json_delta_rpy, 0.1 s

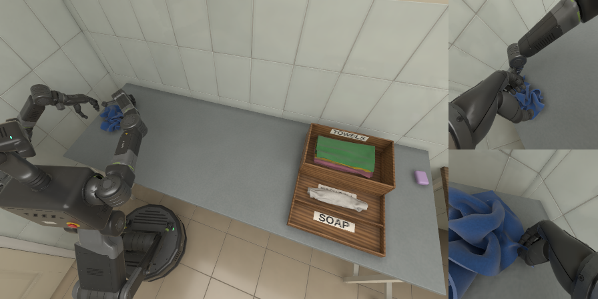R 687 62 16, 2 1 -100, 87 49 2, 3, tips 16 40 122, 21 59 125, 4 58 124, -12 57 122, -28 58 109. L 478 115 212, 0 0 -100, -81 58 0, 52, tips 15 -13 125, 21 -80 126, 4 -80 125, -12 -81 122, -27 -83 109. Base. Camera -225 -714 1010, 53 11 -84, 9 -99 -7

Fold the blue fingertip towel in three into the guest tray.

{"right": {"position": {"x": -1.7, "y": -1.2, "z": 5.7}, "grip": 0.00, "little": {"little_x": -0.1, "little_y": -0.9, "little_z": 0.0}}, "left": {"position": {"x": 0.3, "y": 0.1, "z": -0.2}}}
